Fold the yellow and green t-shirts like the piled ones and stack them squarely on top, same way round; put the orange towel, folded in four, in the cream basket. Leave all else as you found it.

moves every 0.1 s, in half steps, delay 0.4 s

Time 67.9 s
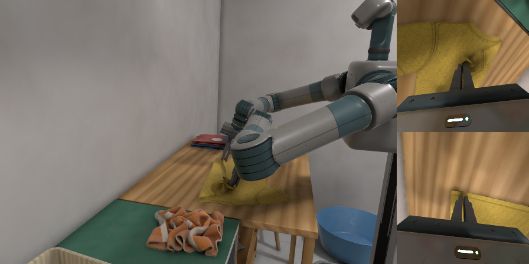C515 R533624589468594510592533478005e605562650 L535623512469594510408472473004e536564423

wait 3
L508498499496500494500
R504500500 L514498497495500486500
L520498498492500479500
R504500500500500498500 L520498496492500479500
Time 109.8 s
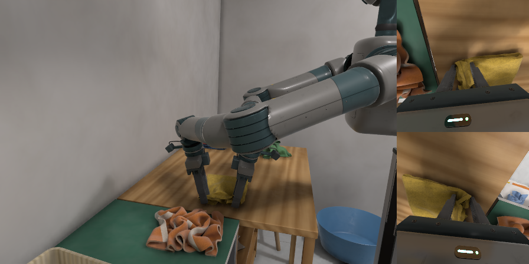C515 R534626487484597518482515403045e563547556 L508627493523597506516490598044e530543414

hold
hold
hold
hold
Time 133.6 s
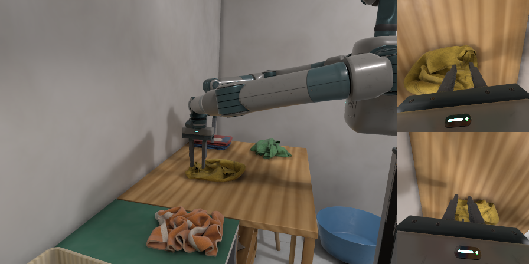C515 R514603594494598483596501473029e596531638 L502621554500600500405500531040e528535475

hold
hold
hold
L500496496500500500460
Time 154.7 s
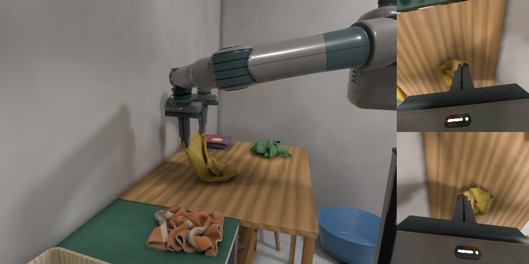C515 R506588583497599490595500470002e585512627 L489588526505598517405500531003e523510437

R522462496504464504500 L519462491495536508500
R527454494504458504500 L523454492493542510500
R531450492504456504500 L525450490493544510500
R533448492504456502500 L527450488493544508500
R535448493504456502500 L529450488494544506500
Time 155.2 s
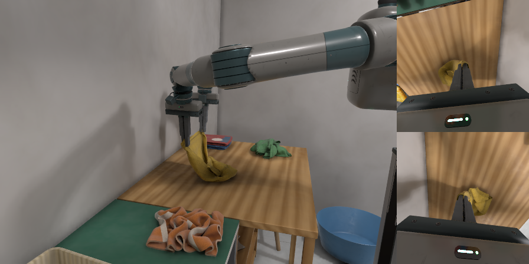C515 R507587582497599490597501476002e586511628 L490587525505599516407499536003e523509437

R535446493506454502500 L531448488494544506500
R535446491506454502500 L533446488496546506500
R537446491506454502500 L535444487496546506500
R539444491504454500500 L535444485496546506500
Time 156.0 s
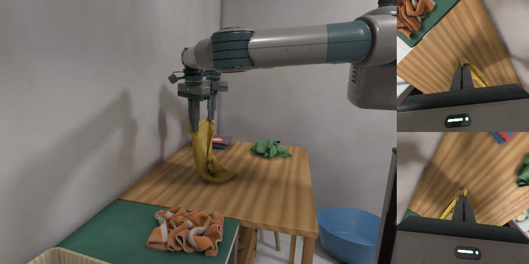C515 R517571580497600493597505523002e589502633 L498571523503600509435495576003e522499435

R545442489504454500500 L541442483496546504500
R547442488506454500500 L543442483496546502500
R547442488506454500500 L546442481496544502500
R549442488506456498500 L548442480494544502500
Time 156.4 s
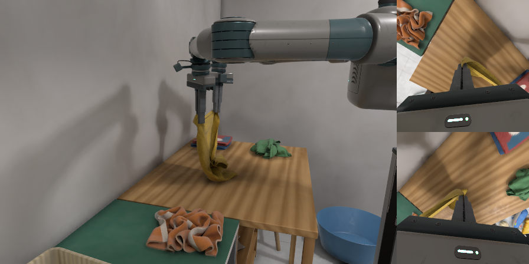C515 R523563579498600494588505547002e591498636 L504563521502600506455496589003e522494433

R551440488504456498500 L550440480494544502500
R553438488506456498500 L552438478494546502500
R557434486504454498500 L554434478496546502500
R561430485504454498500e508458507 L558430476496546500500e507454488
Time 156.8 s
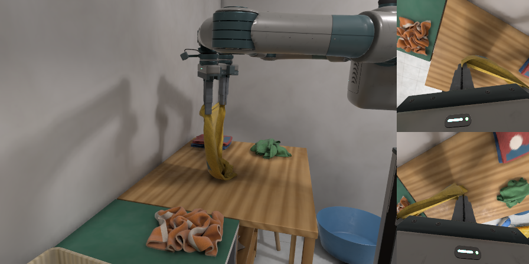C515 R530554577498600496573504568003e593493638 L510554518501600503479497598003e522488431

R568424481504456498500e510454505 L564424473496544500500e507452486
R572418481504456498500e512452505 L570418471498544500500
R576412480502460498500e514452505 L575412470498542500500
R578410480500462498500e520434504 L577410470498538500500
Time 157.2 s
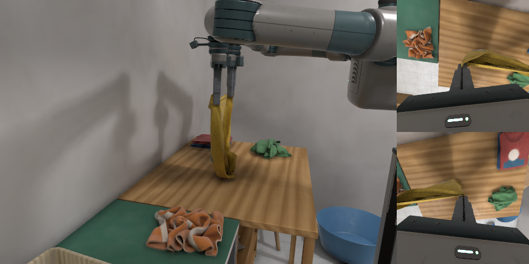C515 R538544575499600499555502584003e595487639 L518544515500600501504499600003e522483429

R580408478500466498500e526420504 L576408472498534498500
R580408478500470498500e526422502 L578408472498530498500
R580408476500472498500e522434500 L578408472498528498500
R578412476500476498500e518442495 L577412470498524498500
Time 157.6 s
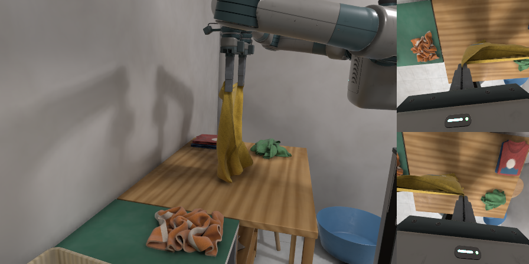C515 R547533573499600500535500594003e597479640 L527533511499600500526500597003e524474427

R570424479500480498500 L566424475498520500500e519440491
R555438484500486498500 L554440480500514500500e523436488
R535460489 L535462487e519450489
R518480495500496498500 L519480493500504498500
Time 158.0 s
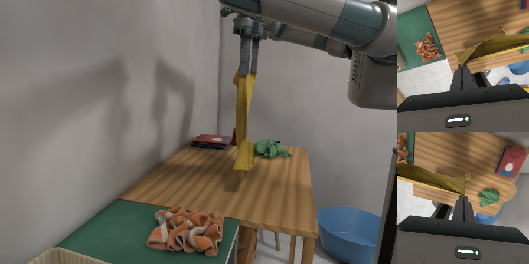C515 R561517569499600500515500599003e602467641 L541517507499600500545501589003e526465425

L506492496
hold
R502498498
hold
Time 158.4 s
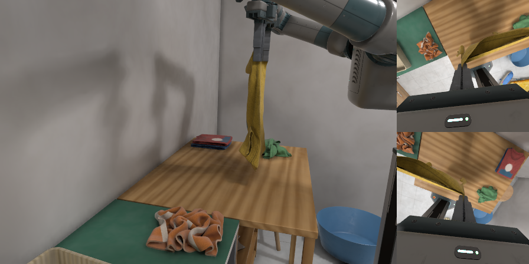C515 R570507566499600500506500600003e604460641 L550506503499600499553501585003e529455423

hold
hold
R504498498 L504498496
hold
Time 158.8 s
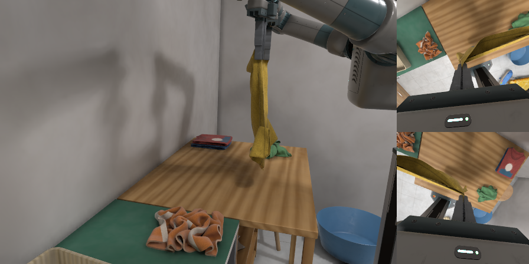C515 R571506566500600500505500600003e604460641 L550506503500600499554500584003e530454423

hold
hold
hold
R502498498
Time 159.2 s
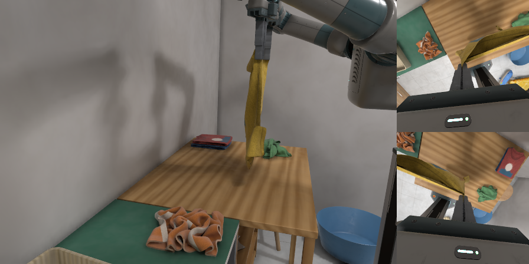C515 R571506566500600500505500600003e604459641 L551506503500600499554500584003e530454423

hold
hold
R502498498
hold
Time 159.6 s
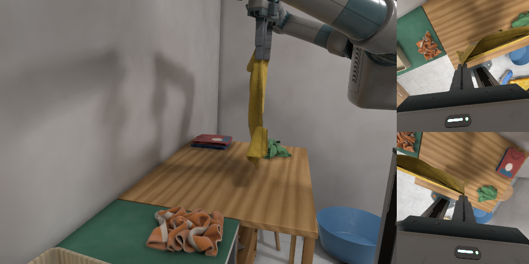C515 R571506566500600500505500600003e604459641 L551506503500600499554500584003e530454422

hold
hold
hold
hold
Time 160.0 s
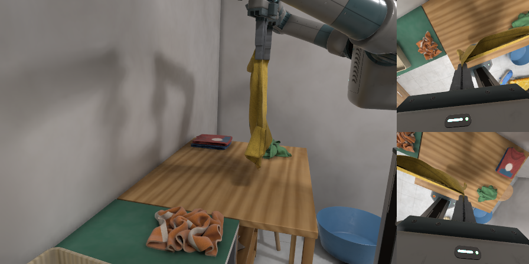C515 R571506566500600500505500600003e604459640 L551506503500600499554500584003e530454422

hold
hold
hold
hold
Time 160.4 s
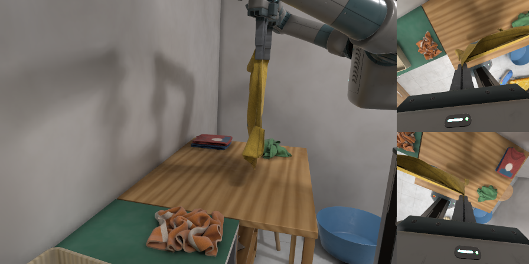C515 R571506566500600500505500600003e604459640 L551506503500600499554500584003e530454422

hold
hold
hold
hold
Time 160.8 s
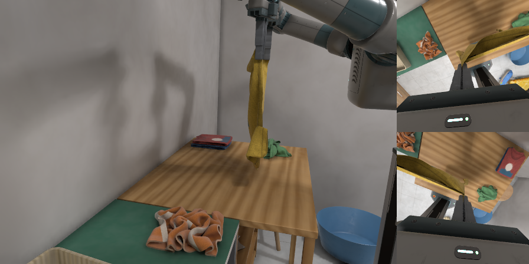C515 R571506566500600500505500600003e604459640 L551506503500600499554500584003e530454422

hold
hold
hold
hold
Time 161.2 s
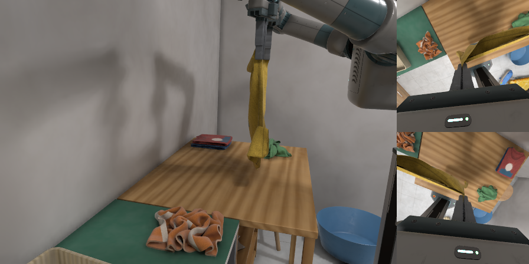C515 R571506566500600500505500600003e604459640 L551506503500600499554500584003e530454422

hold
hold
hold
hold
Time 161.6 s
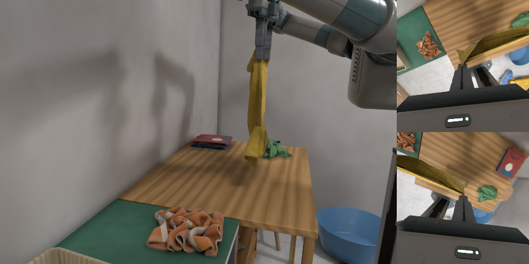C515 R571506566500600500505500600003e604459640 L551506503500600499554500584003e530454422

hold
hold
hold
hold
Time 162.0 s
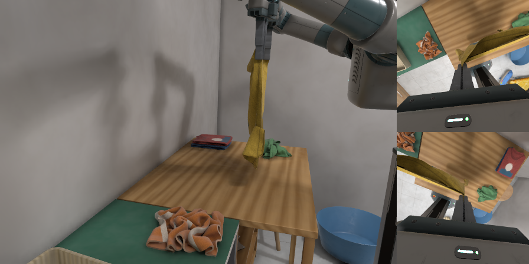C515 R571506566500600500505500600003e604459640 L551506503500600499554500584003e530454422

hold
hold
R510500497 L510500495
R521502494500500498500 L519502491498500498500
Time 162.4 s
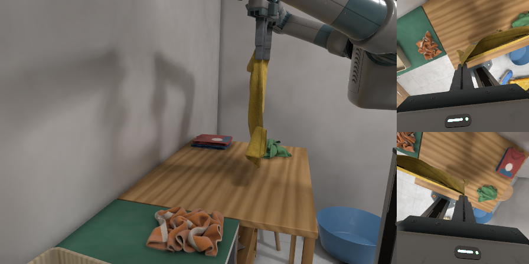C515 R571506566500600500505500600003e604459640 L551506503500600499554500584003e530454422

R535506491498500496500 L533506486498500496500
R545508489498498494500 L544508481498500494500
R553510488497498492500 L550510480498500494500
R555510486 L554512478499502492500
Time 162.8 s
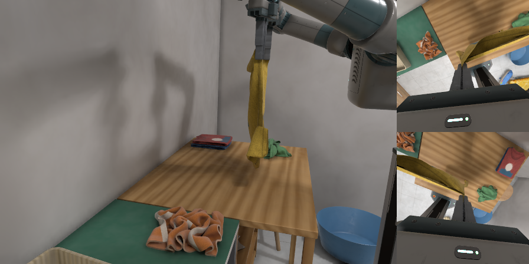C515 R571506566500600500505500600003e604459640 L551506503500600499554500584003e530454422

R555510486497500492500 L554512478497502492500e500502494
R557510486497500492500 L556512478497500492500
R555510486497500492500e510500507 L554510476497500492500
R555510488499500492500 L554510478
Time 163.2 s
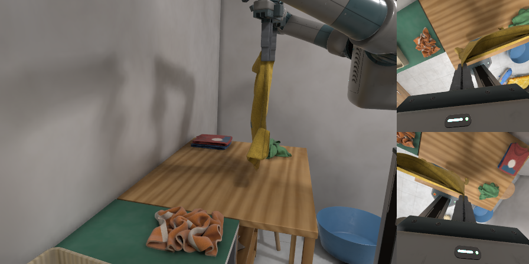C515 R577507565502600500505500600003e605460641 L556507500502600499554500584003e530455422

R547508490498500494500 L546508481498500494500
R539506491498500494500 L537508485498500494500
R525504494 L523504490
L513502493
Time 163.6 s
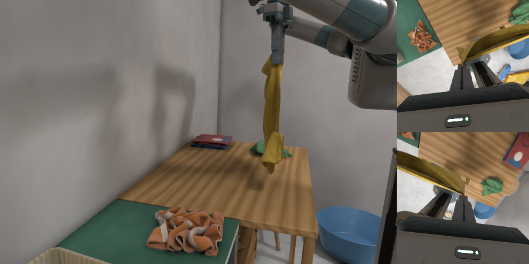C515 R586509562506600498505502600003e607460642 L565509497506600497554499584003e530454421

hold
R504498498
hold
hold
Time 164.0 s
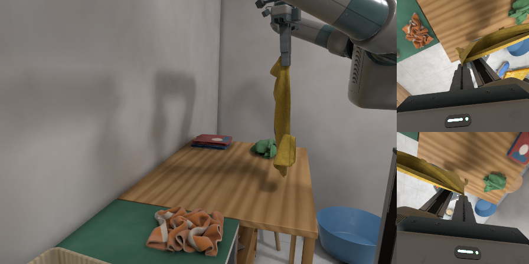C515 R592511561509600497505503600003e608460643 L571511495510599497554497584003e530455420

hold
hold
hold
hold
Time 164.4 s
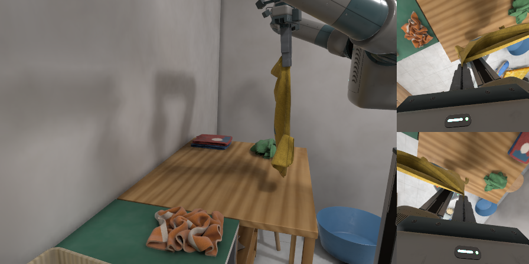C515 R593511561510599497505503600003e608460643 L571511494510599497554497584003e530455420

hold
R502502498 L502502498
R502516500 L502516500
R500534500 L500534500
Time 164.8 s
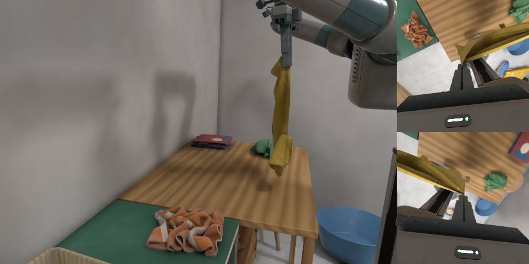C515 R593511561510599497505503600003e608460643 L571511494510599497554497584003e530455420

R494560504 L492560501e488538503
R483580507502498502500e489552509 L484580505500500502500
R469590512502498504500e489562509 L469590510502500504500
R455590515502500506500e489564507 L455590513501500508500
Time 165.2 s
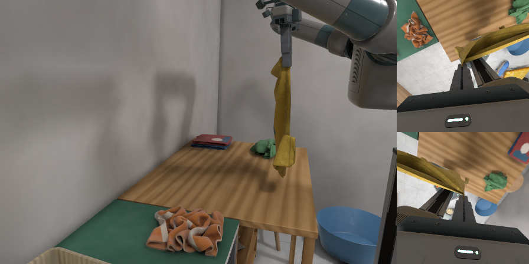C515 R593511561510599497505503600003e607460643 L571511494510599497554497584003e530455420

R442586518503500508500e491564511 L440586518503500510500
R434580521503500510500e492560505 L432580521503500510500
R432578523503500510500e494560506 L430578521503502510500
R430578523503500510500e494556504 L430578521503500508500
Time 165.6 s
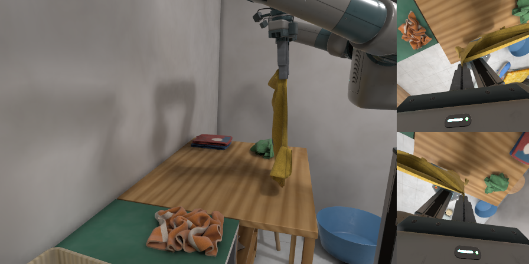C515 R590523562510599497504502600003e606468644 L569523495510599497554498584003e528462421

R432580523 L430578521503500508500
R432580523504500506500 L430580521
R432580523 L430580519
R432580523502500506500 L430580521502500504500
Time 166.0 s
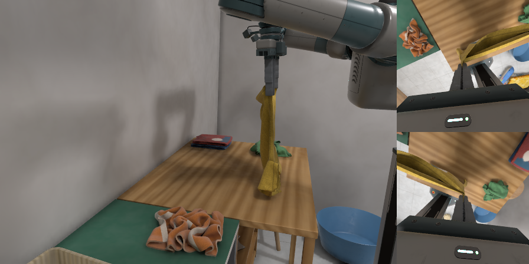C515 R580536565506600498504502600003e604477645 L559536499506600498554499584003e525472421

R430578523 L430580521
R430578523 L430580521502500506500
R430578525502500504500 L428578521
R428578525504500506500 L428576521502500506500
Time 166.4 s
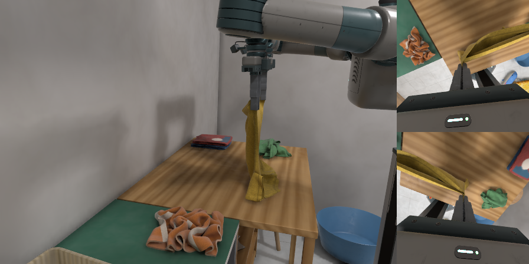C515 R569549568503600499504501600003e603486645 L548549502503600499554499584003e524481421

R428576525 L426576522502500506500e497538514
R426574524504500506500e483536485 L426576522502500506500
R426574524503500508500e481532483 L424574522501500508500
R426574524 L424574522503500508500
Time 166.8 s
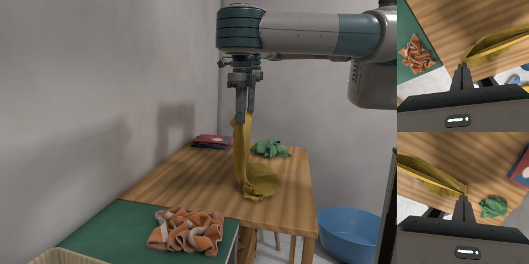C515 R558562572502600499504501600003e601495644 L537562506501600499554500584003e523490422

R424574524503500510500 L424574522503500510500
R424572526503500510500 L422572522503500510500
R422572524503500510500 L422572524503500510500
R422570526503500510500 L420570524503500510500
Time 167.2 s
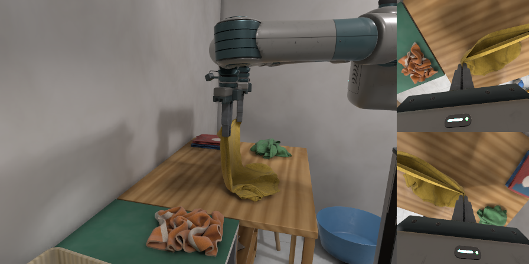C515 R547573575500600500505500600003e599501642 L526573509500600500554500584003e523496425

R422570526503500510500 L420570524503502510500
R422568526503500510500 L420570524503502510500
R420568528503500512500 L418568524503500512500
R418566528505500512500 L418568526503500512500
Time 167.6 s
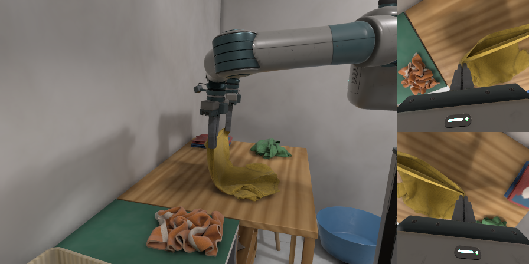C515 R534587580495600502505498600003e596507639 L513587513495600501554502584003e523503429

R418566528505500512500 L416566526505500514500
R416564528505500514500 L416564526505500514500
R416564528505500514500 L414564524505500514500
R416564528505500514500 L414562526505500514500
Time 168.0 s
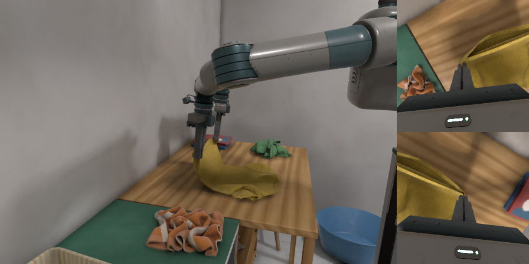C515 R521598584491600503505498600003e592513634 L500598517491600503554503584003e523510434

R416562528505500514500 L414562526505500514500
R418562528505500514500 L416560526505500514500
R428552525505500514500 L428552523503500514500
R444540520 L443540516503500512500
